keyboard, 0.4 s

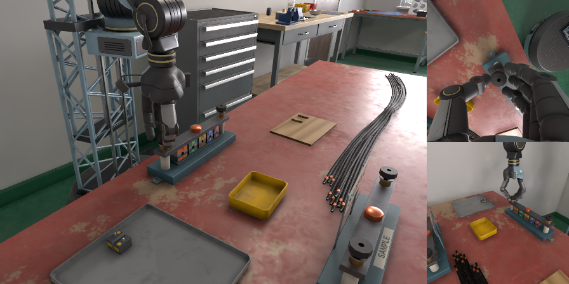R -110 356 708, -2 100 4, -36 -4 93, 36, tips 0 -26 174, 30 21 176, 0 33 178, -30 21 176. Camera 477, 1 47 88, 100 -3 0

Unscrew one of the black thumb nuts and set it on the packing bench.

> w1 e41 z7 thumb 0 -6 1 index 0 3 1 middle 0 -4 0 ring 0 3 1
